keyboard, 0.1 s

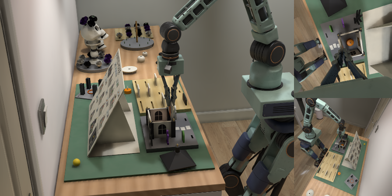R 65 761 1552, -1 100 1, -99 -1 -10, 4. Base. Camera 918, -2 43 90, 100 4 0

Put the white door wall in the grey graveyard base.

> f2 x4
